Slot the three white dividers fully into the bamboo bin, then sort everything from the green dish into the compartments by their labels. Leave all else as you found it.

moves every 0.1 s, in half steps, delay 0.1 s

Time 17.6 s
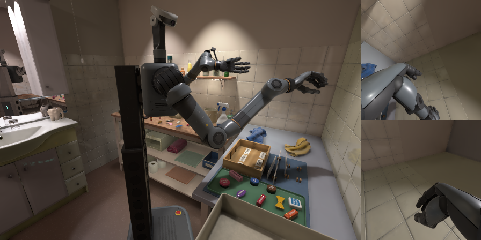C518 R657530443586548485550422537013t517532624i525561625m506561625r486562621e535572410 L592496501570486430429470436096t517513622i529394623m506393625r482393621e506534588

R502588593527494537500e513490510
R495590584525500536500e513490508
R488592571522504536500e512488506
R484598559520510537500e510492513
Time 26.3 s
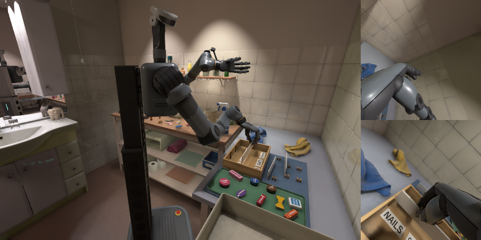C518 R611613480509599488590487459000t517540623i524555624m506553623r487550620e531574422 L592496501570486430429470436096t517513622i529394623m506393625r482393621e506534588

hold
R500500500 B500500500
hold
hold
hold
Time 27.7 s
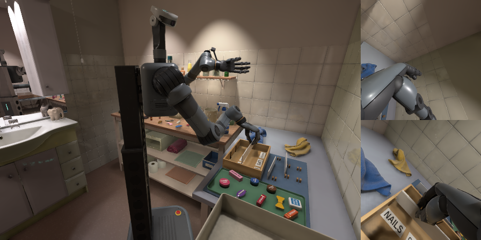C518 R611613480509599487590487459002t517538623i524557625m506554623r487551620e531574422 L592496501570486430429470436096t517513622i529394623m506393625r482393621e506534588

Rt500499500i500502500m500502500r500502500
Rt500497500i500503500m500503500r500503500
Rt500494500i501506500m500505501r499509500
Ri500504500m500505501r499509500
Ri500502500m500504501
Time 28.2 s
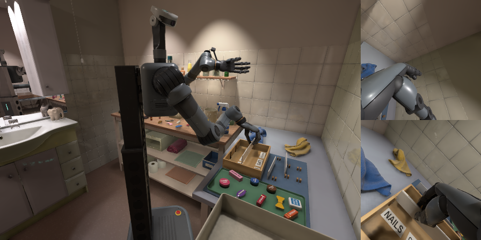C518 R611613480509599487590487459010t517533623i525562625m506559624r487557620e531574422 L592496501570486430429470436096t517513622i529394623m506393625r482393621e506534588

Rt500499500
R499488498
R499474498m500501500
R496464495502500499500
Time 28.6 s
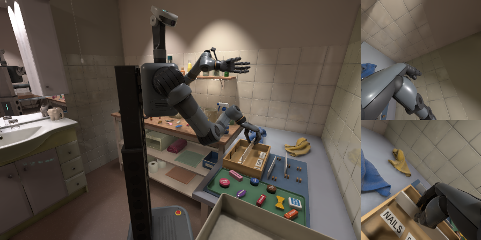C518 R610612480509599487590487459014t517531623i525562625m506561624r486562620e531574422 L592496501570486430429470436096t517513622i529394623m506393625r482393621e506534588

R494458492t500501500i500499500m500499500
R486468481503502500500t500505500i499495500m500495500r500496500
R476486468504502502500
R472498459505502504500t500505500i499494500m500495500r500496500
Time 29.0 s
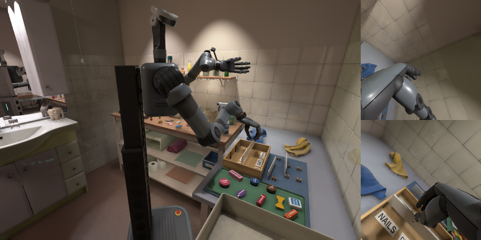C518 R608605477509599489590488458009t517534624i525560625m506559625r486560621e531575420 L592496501570486430429470436096t517513622i529394623m506393625r482393621e506534588

R471500457505502504500t500504500i499494500m500495500r500496500
R469500458505504504500t500504500i499494500m500495500r500496500
R469502458505504504500t500504500m500496500r500496500
R475502464504502502500t500501500m500499500r500496500e477510462
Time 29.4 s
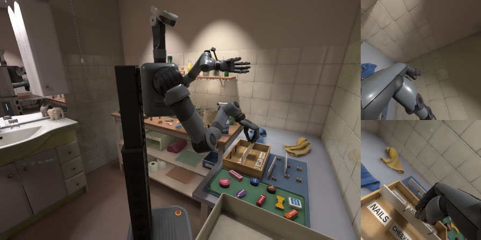C518 R601605467506600494589492456000t517539624i524553625m506553625r487554621e523580410 L592496501570486430429470436096t517513622i529394623m506393625r482393621e506534588

R481502472504502502500t501510496i499492497m500497498
R487506482t503523490i499486493m500493496
R494510492t505533483i498480490m500490495
R499508498t504525489i499485493m500493497
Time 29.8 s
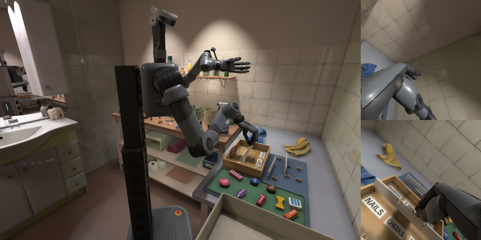C518 R598606463505600496589494455000t516544622i524551624m506550623r487552621e520581406 L592496501570486430429470436096t517513622i529394623m506393625r482393621e506534588

Rt503515493i499490495m500496498
Rt502506497i499494497m500498499
R500500500t501498500i500499500m500501501
Rt500498500
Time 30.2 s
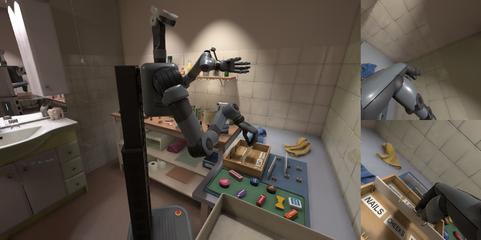C518 R598606463505600496589494455000t516543622i524552625m506551624r487552621e520581406 L592496501570486430429470436096t517513622i529394623m506393625r482393621e506534588

hold
hold
R501500502
hold
Rm500499499
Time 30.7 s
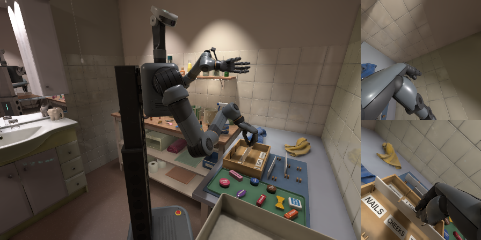C518 R598606463505600496589494455000t516541622i524552625m506552625r487552621e520581406 L592496501570486430429470436096t517513622i529394623m506393625r482393621e506534588

Rt501502499
hold
R500502500i500498499
R500506500t501502500
R500510500
R500512500
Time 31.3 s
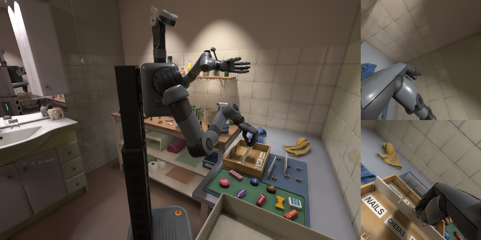C518 R599607463505600496589494455000t516541622i524551625m506551624r487552621e520581406 L592496501570486430429470436096t517513622i529394623m506393625r482393621e506534588

R500512500
R499512498
R499514498t501505499i500496499m500499500r500496500
R499516498
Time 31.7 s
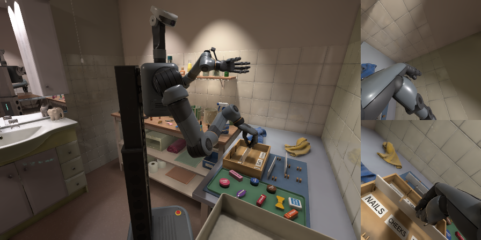C518 R599609463506600496589493455000t516541623i524552625m506551624r487552621e519581406 L592496501570486430429470436096t517513622i529394623m506393625r482393621e506534588

R500520500t502506499i500495499
R500522500
R500522500
R500520500t502507498m500498499r500504500
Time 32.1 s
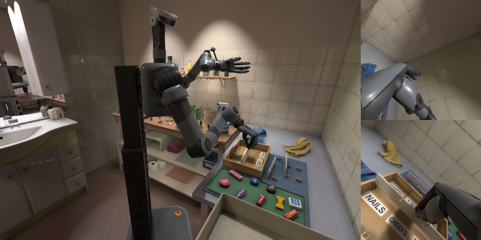C518 R599612463506600496589493455000t516541623i524550625m506551624r487548621e518581406 L592496501570486430429470436096t517513622i529394623m506393625r482393621e506534588

R500518500i500497498
R501520502t502508497
R501522502t502508498
R500522503
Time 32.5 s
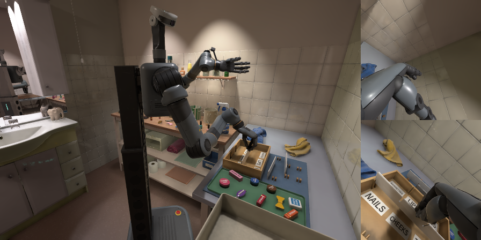C518 R599614463506600496589493455000t515540623i524549624m506551624r487552621e518582406 L592496501570486430429470436096t517513622i529394623m506393625r482393621e506534588

R498520501i500496499m500498499r500496500
R500520500t502508498
R500522500
R501522502
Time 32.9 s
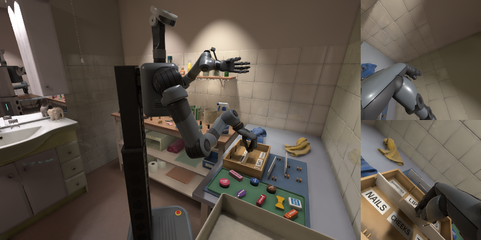C518 R599616463506600496589493455000t515541624i524550625m506551624r487548621e517582406 L592496501570486430429470436096t517513622i529394623m506393625r482393621e506534588

R501522502t502505499i500499499m500499500r500503500
R500522500t502504499
R498522501t502508497i500496498m500497499r500501500
R498520501t502507498i499493498m500497499r500497500
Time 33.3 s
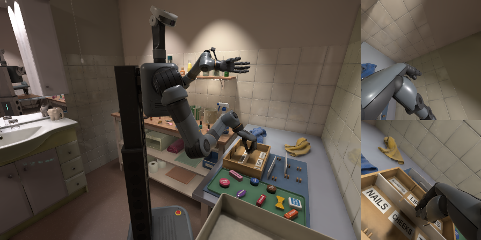C518 R599619463506600496589493455000t516541624i524552625m506551625r487550621e517582406 L592496501570486430429470436096t517513622i529394623m506393625r482393621e506534588

R500522500
hold
hold
hold
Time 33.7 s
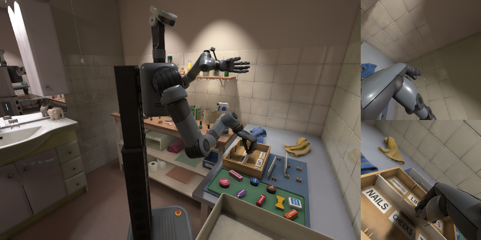C518 R599619463506600496589492455000t515541624i524550625m506550625r487547621e517582406 L592496501570486430429470436096t517513622i529394623m506393625r482393621e506534588

hold
R497512500
R497500500
R500478497501500504500e509496496
R506456488504502505500t502506498i500498499m500498499r500503500
R527460455505504506500t501502500i500500499m500500499
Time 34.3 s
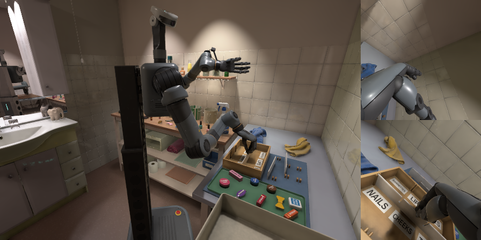C518 R599617463504600496589494455000t516541624i524550625m506550625r487547621e518582405 L592496501570486430429470436096t517513622i529394623m506393625r482393621e506534588

R545480424506504508500t501498500i500504500m500503500r499506500
R557496405507504510500t501493500i501507501m500509501r499508500
R558502404507504510500t501492499i501512500m500509500r499508500e516482461
R553506413506504508500t501494499i501511500m500508500r499508501
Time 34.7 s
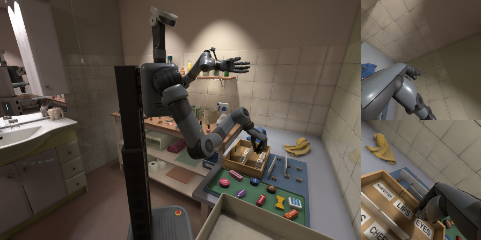C518 R607612449499600501588501452000t516538624i524550625m506554625r487553620e520580400 L592496501570486430429470436096t517513622i529394623m506393625r482393621e506534588

R545508429506504508500
R528514454505504506500
R515518474504502505500
R506514488r500501500
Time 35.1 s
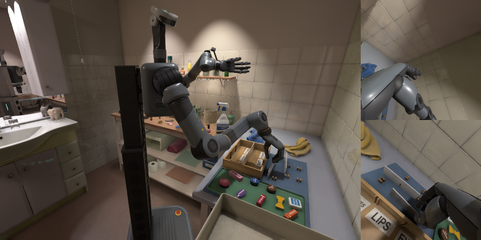C518 R616614434492600505586509450013t517532623i525561625m506561625r486561621e523577395 L592496501570486430429470436096t517513622i529394623m506393625r482393621e506534588

hold
R498500501500502500500
hold
hold
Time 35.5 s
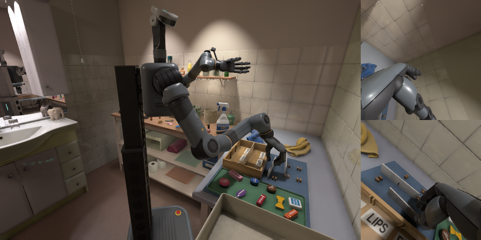C518 R617616433491599506586511449013t517532623i525561625m506561625r486562621e523577395 L592496501570486430429470436096t517513622i529394623m506393625r482393621e506534588

hold
R499506498
R500514497502502499500
R500520497
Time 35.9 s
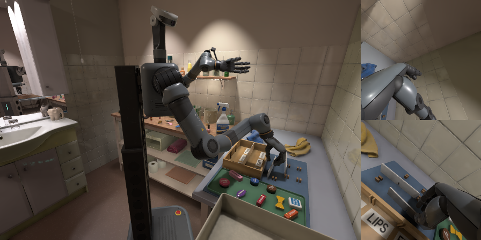C518 R617617433491599506585511449013t517532623i525561625m506561625r486562621e523577395 L592496501570486430429470436096t517513622i529394623m506393625r482393621e506534588

R500522500
R498524501
R500524500
R499522498
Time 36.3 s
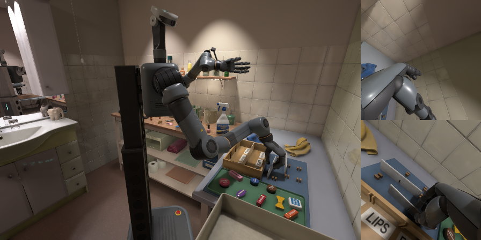C518 R617622433492599507585511449013t517532623i525561625m506561625r486562621e522577395 L592496501570486430429470436096t517513622i529394623m506393625r482393621e506534588

R499520498
R500512500
hold
Rt500500501
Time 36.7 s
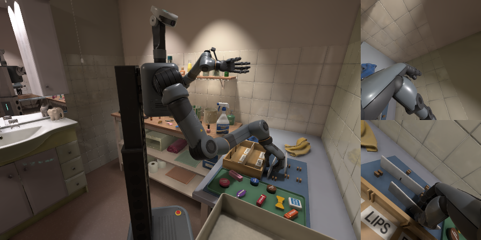C518 R617625433492599507585511449013t517532623i525561625m506561625r486562621e521578396 L592496501570486430429470436096t517513622i529394623m506393625r482393621e506534588

Rt500501501i500497500m500497500r500497500
Rt500504501i499494500m500495500r501494500
Rt500506500m500495500
Rt500506500i499494500m500494500r501494500
R500496500t500507500i499494500m500494500r500495500
